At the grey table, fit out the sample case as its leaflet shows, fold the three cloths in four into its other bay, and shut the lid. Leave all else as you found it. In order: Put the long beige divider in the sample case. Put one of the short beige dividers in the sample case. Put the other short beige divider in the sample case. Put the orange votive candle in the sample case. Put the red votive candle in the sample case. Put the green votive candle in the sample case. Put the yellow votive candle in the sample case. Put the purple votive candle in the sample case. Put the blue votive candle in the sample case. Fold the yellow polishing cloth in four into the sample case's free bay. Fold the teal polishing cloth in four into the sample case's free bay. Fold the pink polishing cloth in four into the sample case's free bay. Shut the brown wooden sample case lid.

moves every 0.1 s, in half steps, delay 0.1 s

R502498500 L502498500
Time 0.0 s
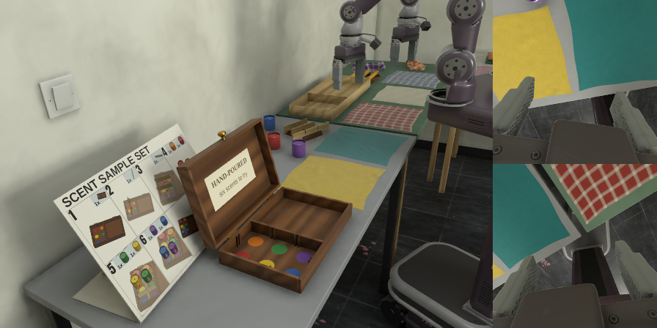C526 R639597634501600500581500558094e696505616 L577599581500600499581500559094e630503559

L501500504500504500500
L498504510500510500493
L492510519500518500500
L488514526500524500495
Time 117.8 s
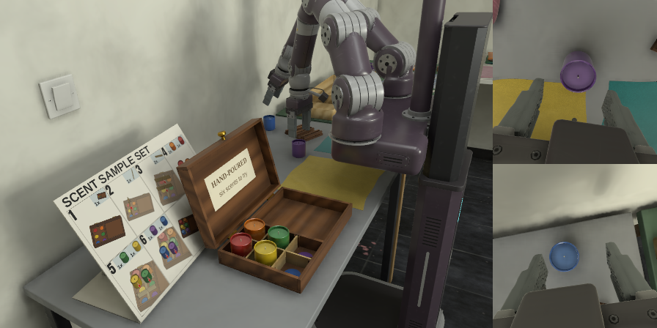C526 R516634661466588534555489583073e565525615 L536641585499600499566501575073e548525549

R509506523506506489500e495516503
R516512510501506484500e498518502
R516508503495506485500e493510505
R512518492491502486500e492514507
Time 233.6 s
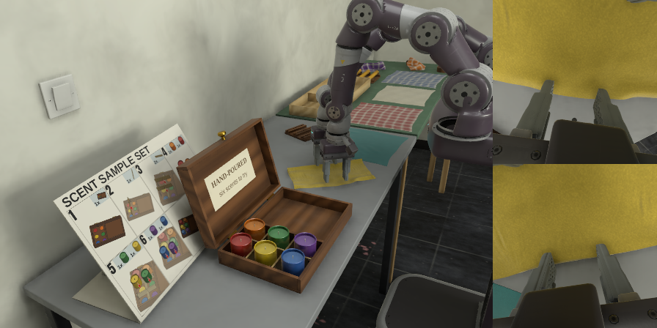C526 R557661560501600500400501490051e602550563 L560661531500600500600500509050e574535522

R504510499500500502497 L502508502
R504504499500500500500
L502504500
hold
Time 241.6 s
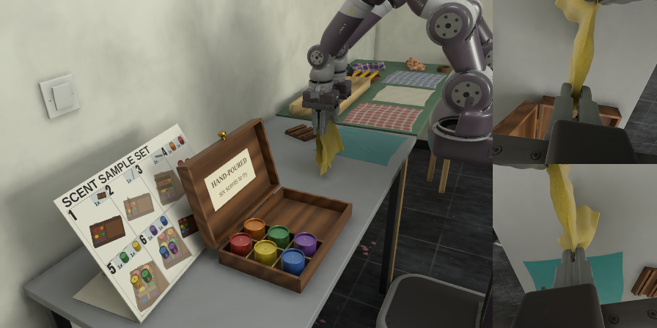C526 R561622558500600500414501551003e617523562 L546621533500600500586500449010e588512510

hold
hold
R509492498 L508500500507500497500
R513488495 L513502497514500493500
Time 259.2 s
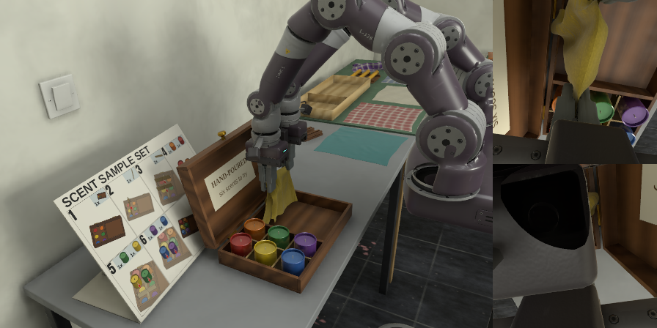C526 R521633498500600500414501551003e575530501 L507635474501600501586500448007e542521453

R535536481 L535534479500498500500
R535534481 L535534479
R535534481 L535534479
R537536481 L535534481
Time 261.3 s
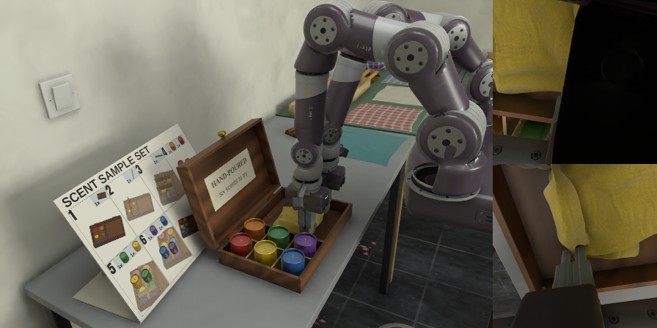C526 R543656485501600499414501552003e574536492 L528657461501600501586500449007e539530455

R508430500497500493500 L506434499497500495500
R511428498495500493500 L511432498495500493500
R513430497495500493500 L513434495496500491500
R516432493496500491500 L516434493494500490500
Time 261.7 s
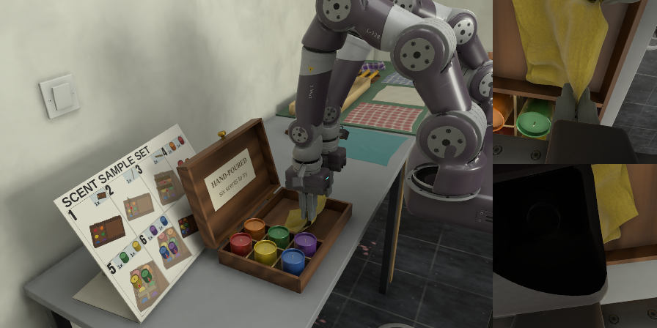C526 R544643485504600497414505551003e580527494 L529644461505600498586495449007e545520451

R518432492494500489500 L519434490494500490500
R521432490494500489500 L521434490494500490500
R530438486494500489500 L530442486494500489500
R542450476492498488500 L542452478493500486500
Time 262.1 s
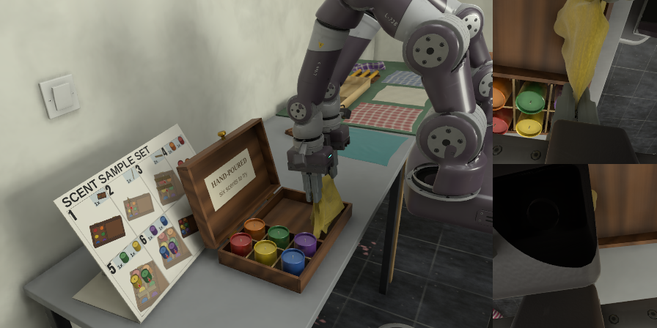C526 R547628483511599493415513551003e587519495 L533630459511599494585488449007e554511446

R551466470492498488500 L551468470493500486500
R559486466492500488500 L559486466492500488500
R554506469494500490500 L554506469494500490500
R540524478495500493500 L540522478495500493500
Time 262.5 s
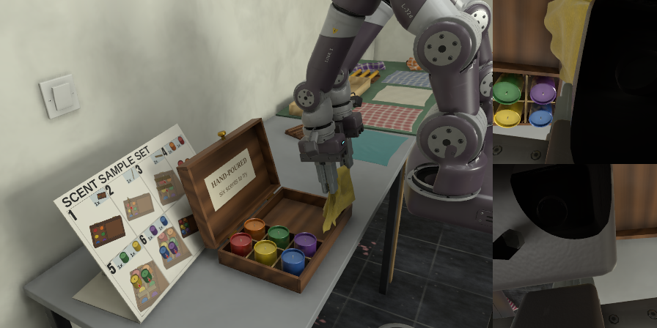C526 R557621477519598488416522550003e593514494 L542623453519598490584478450007e560506442

R523530489 L523530487497500495500e476512515
R509528496 L509528496e474514515
R502518500500500498500 L502518498e483510511
L502508500e493506505
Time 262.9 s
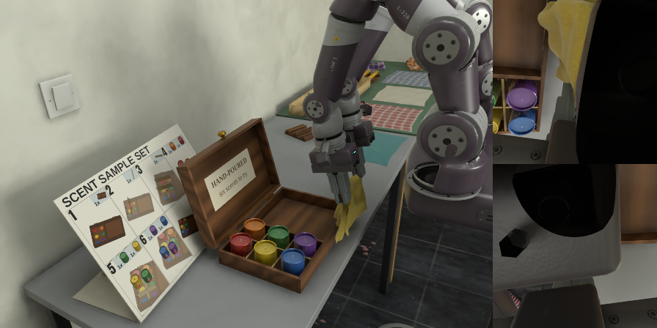C526 R562626474522597486417526549003e591515492 L548629450523597488583474451007e557508444

R504500501 Le500500502
hold
hold
hold
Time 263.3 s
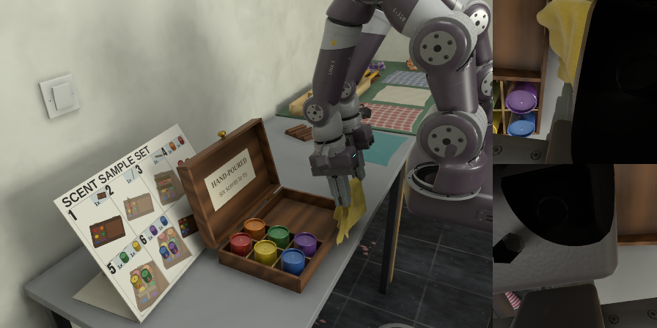C526 R563627474523596487417526549003e590516492 L548630450523597488583474451007e556509445

hold
hold
L502498502
hold
L502498500
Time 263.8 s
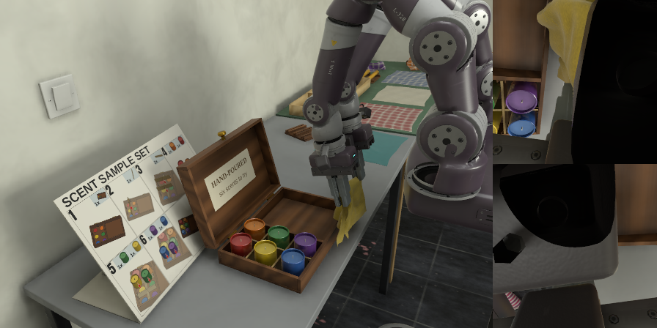C526 R562627474523596486417526549003e590516492 L548630450523597488583474451007e556509445

hold
R500496500 L500496500
R495484503502500502500 L495482503502500502500
R488470510503500507500 L488468510503500507500
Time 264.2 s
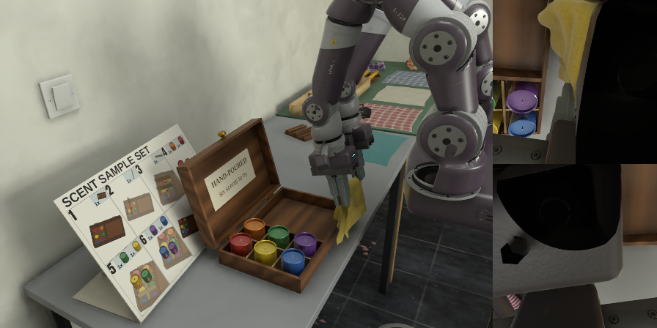C526 R562626475522597487417526549003e591515492 L547629450522597488583475451007e557508444

R473464519507500514500 L473462519508500512500
R457466528512500519500 L457466528510500519500
R443476537513500523500 L443478537513500523500
R434490541515500526500 L434490541515500526500
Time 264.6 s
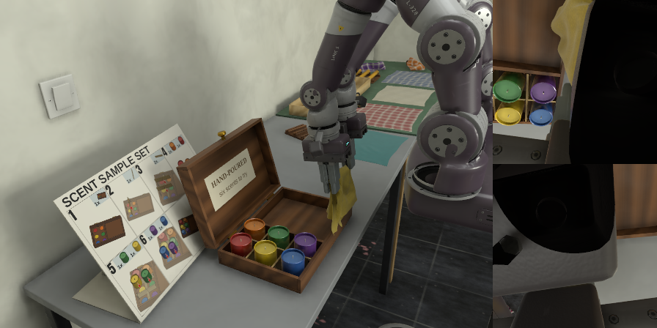C526 R553620480510599493415512551003e594512494 L538622455510599495586489449007e562505441

R431496542517500526500 L431496542517500526500
R431498542518500529500 L431498542516500528500
R432502541518500530500 L433500543518500530500
R432506541518500530500 L433504543518500530500
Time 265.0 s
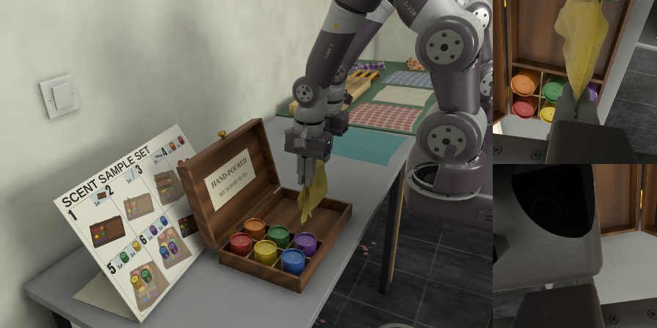C526 R540620488493600504414492551003e593513495 L525622463493600505586508449007e561505441

R436508539518500530500 L436508539518500530500
R441508538516500528500 L439508538516500528500
R448506532515500526500 L448506532515500524500
R458506526512500521500e492510498 L460506526512500521500e500528498
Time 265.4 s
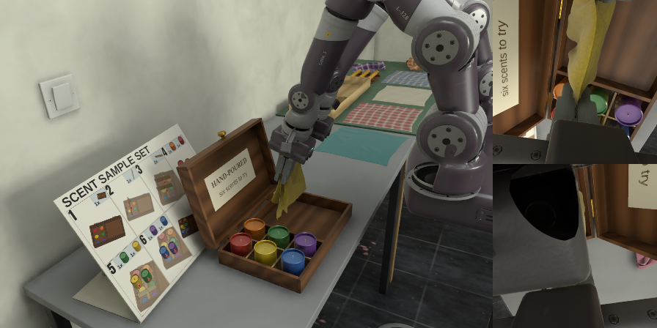C526 R527622496474595515418470549003e590516495 L512624471474595516582531451007e557508444

R470504518509500516500 L471504518509500516500
R481502512508500512500 L483502513508500512500
R490498506 L490498508
hold
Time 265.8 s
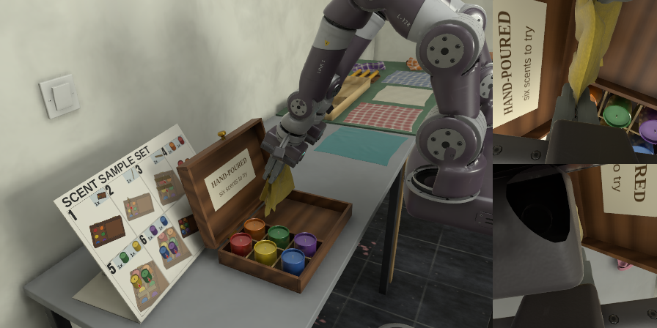C526 R520623499464591521422458546003e588519495 L505625475464591522578542454007e557513444

hold
R502498500
Le519514488
Le519514488
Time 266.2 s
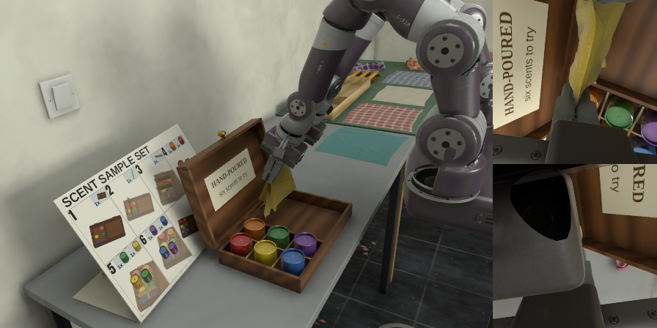C526 R520623499464591521422458546003e588519495 L505625475464591522578542454007e557513444

Le519514488
Le519514488
R503498503 Le519514488
Le519514488
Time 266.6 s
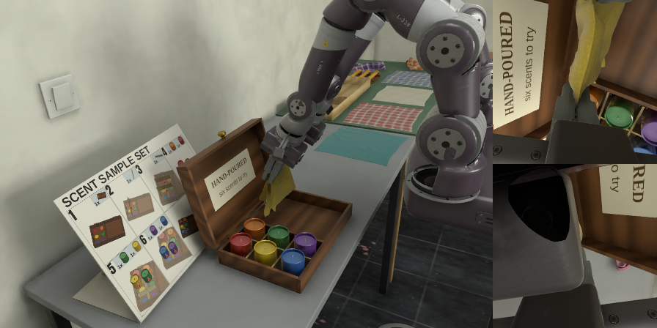C526 R520623500464591521422458546003e588519495 L505625475464591522578542454007e557513444

Le519514488
Le519514488
Le519514488
Le519514488
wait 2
R500510502 L500510502
R497522503 L497522503
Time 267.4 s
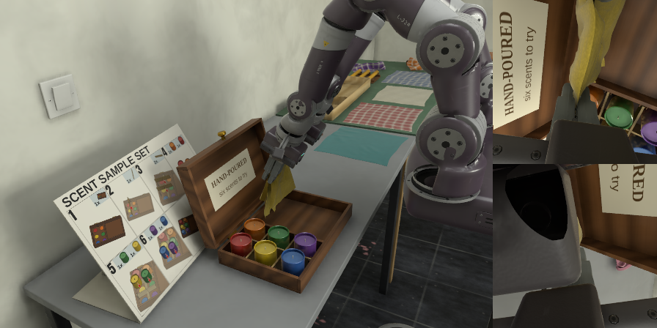C526 R520623500464591521422458546003e588519495 L505625475464591522578542454007e557513444

R494530507 L493528505
R492530507 L493528505
R495528505 L495528505
R495524503 L495524505
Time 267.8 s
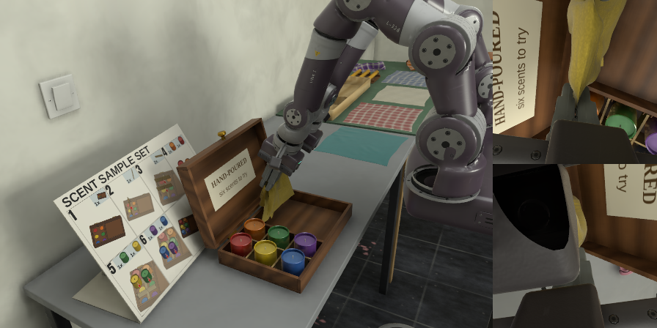C526 R518630501464591521422458546003e583524495 L503632476464591522578542454007e551518448

R497520503 L497520503
R500514502 L502514502
R513510495498500498500 L516510493498500498500
R530506484497500495500 L530506484497500495500
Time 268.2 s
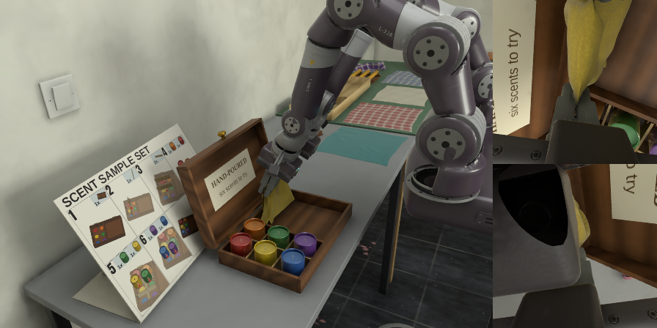C526 R518634501465591521421459546003e582526495 L504636476465591522578541453007e549520449

R542508476495500493500 L540508476495500493500
R547512473494500490500 L547512473494500490500
R547520473491500486500 L547518473491500486500
R544526475489500483500 L544524475489500483500
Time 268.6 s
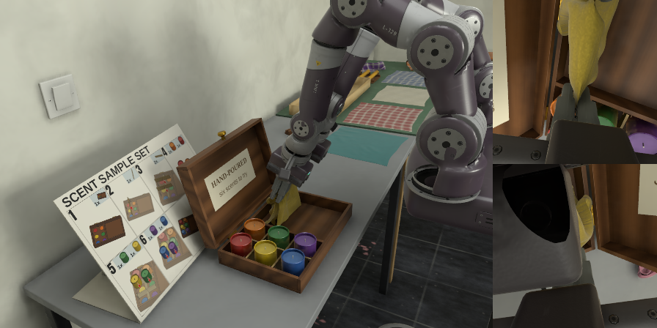C526 R527637496471594517419467548003e583525493 L512639471472594518581534452007e550520448

R542530476490500481500 L540530478489500483500
R540532478489500483500 L540532478489500483500
R539536480489500483500 L538532477489500483500
R537538479489500483500e490510500 L537532479491500484500e472518516
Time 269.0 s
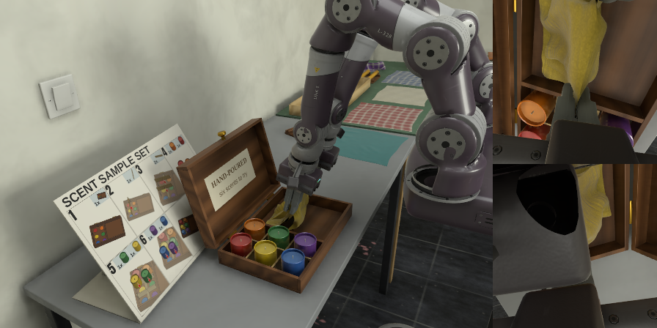C526 R535644491483598510416481550003e580527492 L520646466483598511584520450007e547523450

R535540481491500484500e478524497 L535536481491500484500e481510514
R532542484491500486500 L532538482491500484500
R530542484491500486500 L528538484491500486500
R526542485490500488500 L526536485492500488500
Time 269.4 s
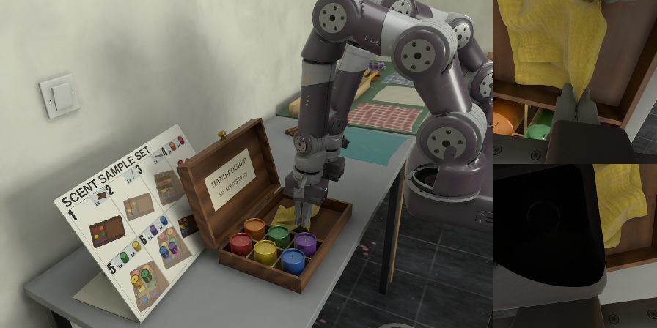C526 R542653487494600503414493551003e576532491 L527654463495600504586507449007e541528454

R521534488494500490500 L521528488494500490500
R518524492495500493500 L518520492495500493500
R513512497497500495500 L511510494
R506504499
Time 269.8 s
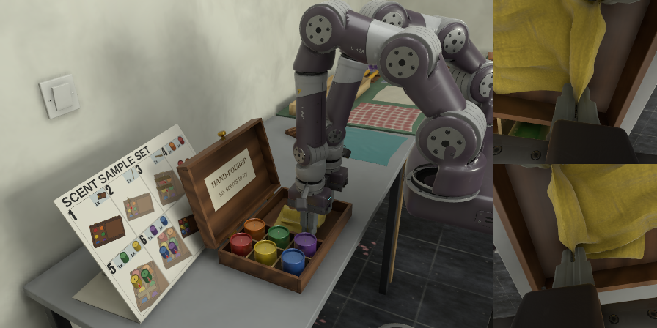C526 R545658485500600500414500551003e573536491 L530659461500600501586500449007e537531456

L502498500500500500500
hold
L502500500
hold
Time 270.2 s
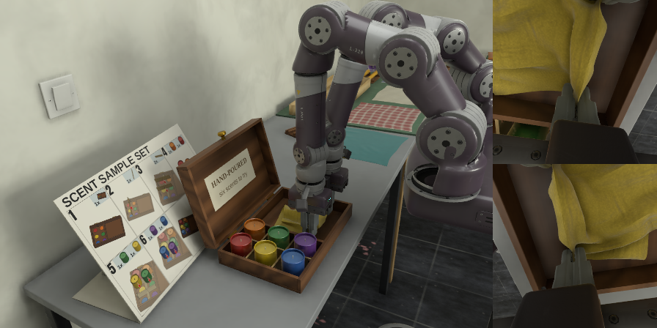C526 R545658485500600499414500551003e573537491 L530659461500600501586500449007e537532457

R504500499 L504498499
R507500497500500500513 L507500497500500500509
R511502496 L510500494
R511500496500500500509 L514500493500500500515
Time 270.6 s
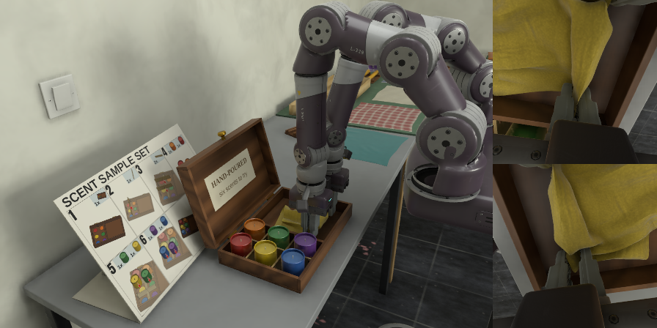C526 R546659485500600499414500551016e573537490 L531659460501600501586500449016e537532456

R513500495 L514500493
R514498493 L513500495
R513498495 L513498495e504500499
R509494496 L511494496e504496499
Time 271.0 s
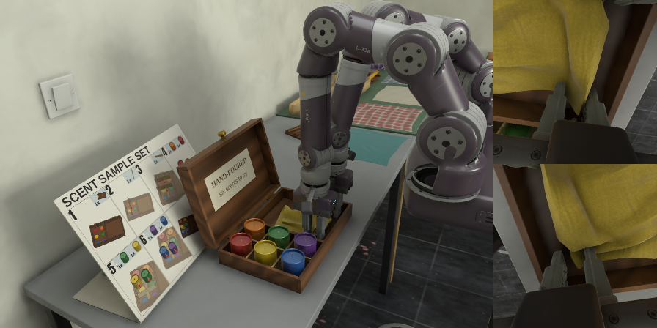C526 R548659483500600500414500551024e574536489 L533659459501600501586500449024e539532455

R507482497 L507482497
R504470499500500500503 L504470499500500500504
R503462503 L500462498
R501464506 L497464497
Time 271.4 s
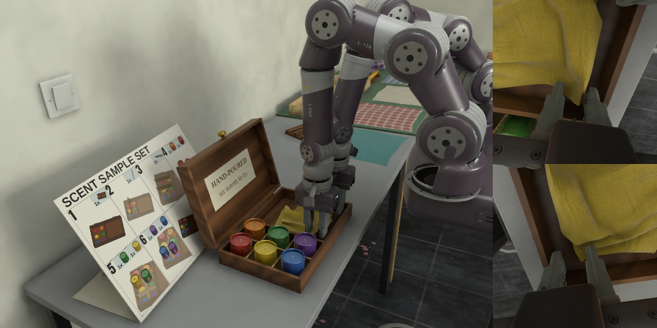C526 R549655483500600500414500551027e575534489 L534655458500600501586500449028e540529455

R501476506 L498476498
hold
L502498500
hold
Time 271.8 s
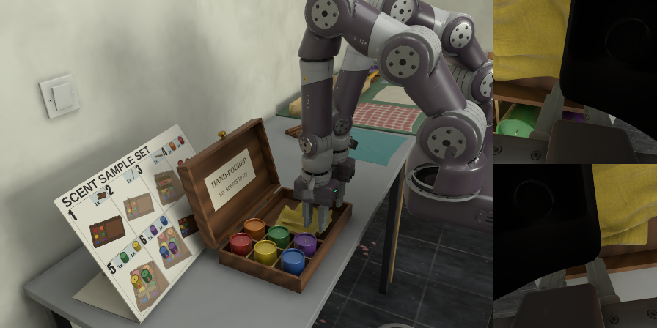C526 R548651484500600499414500551027e577530490 L533651458501600501586500449028e539524454

Le507502497
hold
hold
hold
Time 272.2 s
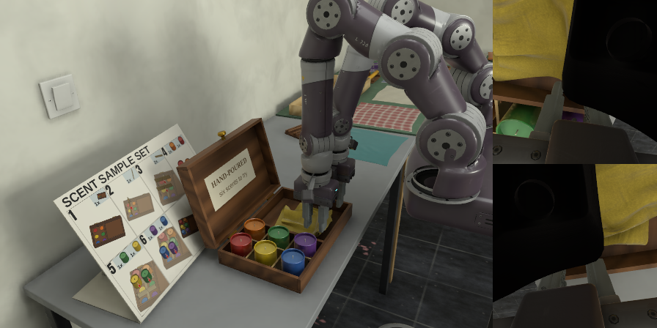C526 R548651484500600500414500551027e578530491 L533651458501600501586500449028e540524454

hold
hold
L500498500
hold
L502500500e509502496
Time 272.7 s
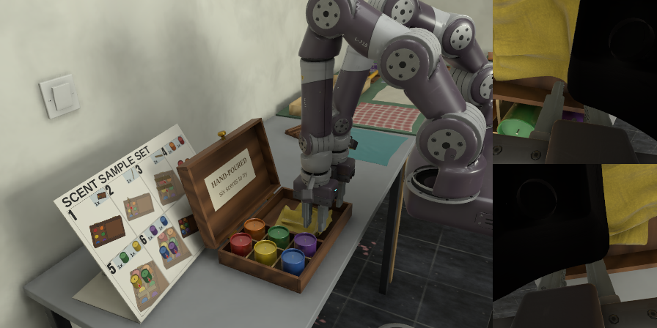C526 R548651484500600500414500551027e578530491 L533651458501600501586500449028e540524454

L502500500500500502500
L502498500e511502496
R503488503 L502486500e510490494
R503472505 L498470500
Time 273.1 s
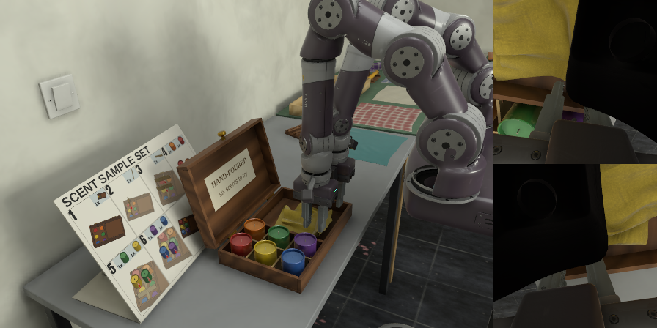C526 R549650484500600500414501551027e578530491 L533650458500600501586501449028e541524453

R501464506500500500503 L496464499500500498503
R502470509e515480507 L496470499e509476488
R501478506 L496478499e518484483
L500486498e522492484
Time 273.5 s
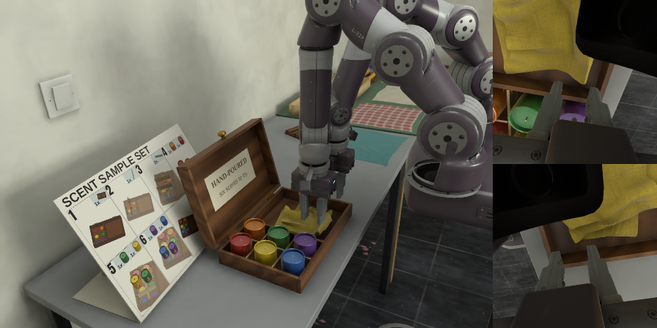C526 R548645485500600499414501551030e580525492 L531646458500600502586501449031e540519453

Re502496500 Le517488487
hold
hold
L501496496
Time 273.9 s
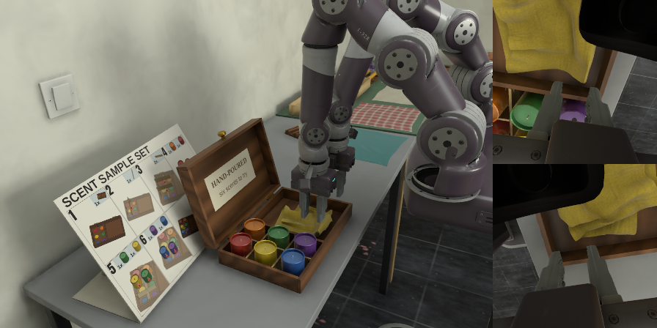C526 R548644485500600500414501551030e581525492 L531644458501600502586500449031e542518451

hold
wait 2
L502498500500500502500
L500498500502498502500
L494496501502492502500
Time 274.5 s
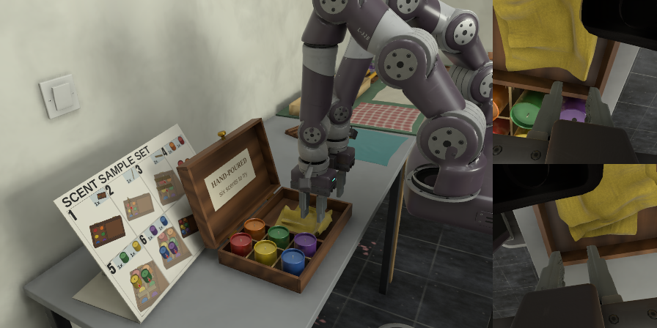C526 R548644485500600500414501551030e581525492 L531644457501600501586500449031e542518451

L485494501503488505500
L478494499503482507500
L472492498504476511500
L464488494503470513500
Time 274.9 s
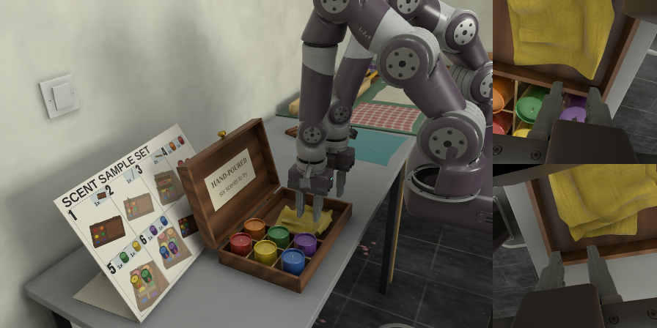C526 R548644485500600500414501551030e581525492 L527643457497600503591504458031e542517449

L459486489503466513500
L455484482503462515500
L453482473501458516500
L453480463499454516500e502492480
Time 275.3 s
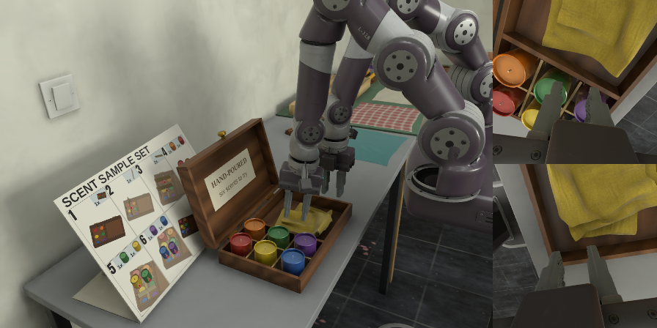C526 R548644485500600500414501551030e581525492 L518640455485599504597515483031e542515446

L457480454497450514500
L464478449496448511500e505492477
L473478445496446507500
L482480443497446505500
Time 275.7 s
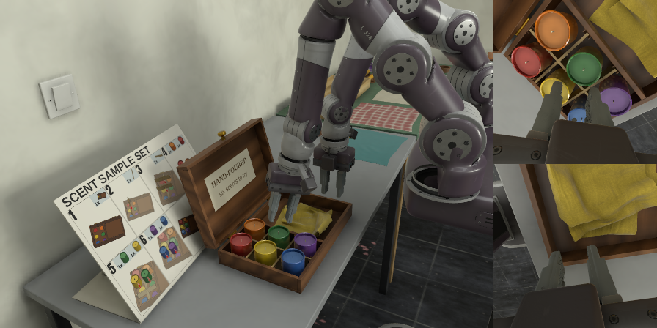C526 R548644485500600500414501551030e582525492 L509636445477597495595524518031e543513441

L492480443498446502500
L505482448498446498500
L516484456501446494500
L519486467504448493500
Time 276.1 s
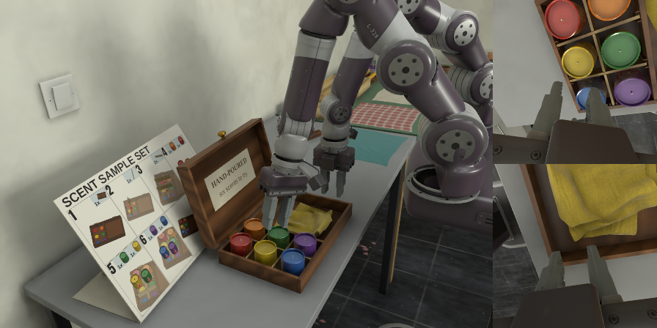C526 R548644485500600500414501551030e582525492 L507633434479597486584525549031e544512437

L523488478506452491500e506494483
L523490489510454490500e505494485
L521492496514458491500e505494485
L520492504514464491500e505494487
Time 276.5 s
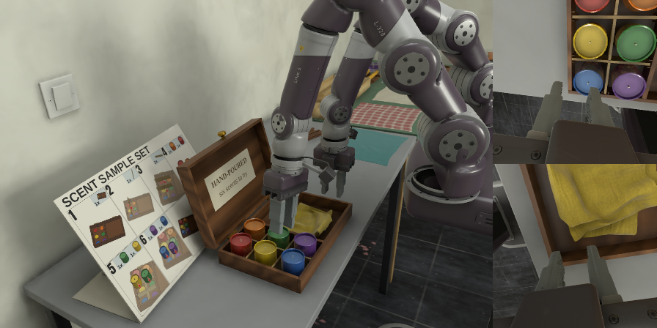C526 R548644485500600500414501551030e582525492 L511631429491598485562517576031e545510433

L516492510514470493500e504496489
L514492513513474495500e504496491
L510492512513478497500e504496491
L506492510511484496500e502496492
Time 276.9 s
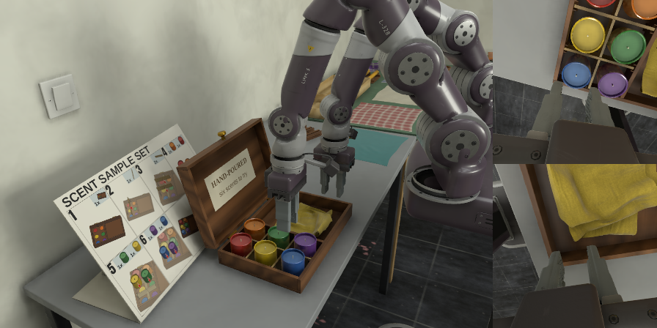C526 R548644485500600500414501551030e582525492 L514629431499600495542505591031e547509430

L505494507509490498500e501498494
L503496505e500500498
L502498502502498500500e500500500
Le500500500
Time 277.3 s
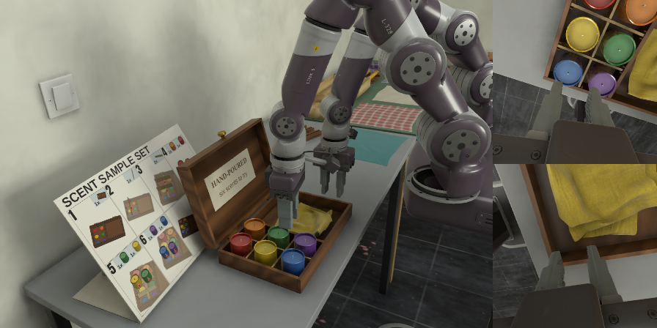C526 R548644485500600500414501551030e582525492 L515629432500600500536500593031e547509429

Le500500500
Le500500500
hold
hold
R498500502500508500500
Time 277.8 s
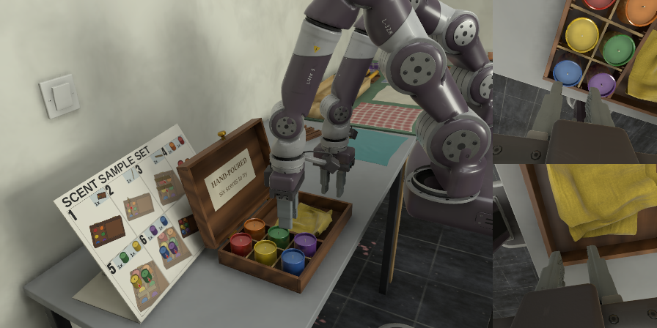C526 R548644485500600500414501551030e582525492 L515629432500600500536500593031e547509429

R493500503500516500500
R487500503500524500500
R483502504500530502500
R480504506500534502500
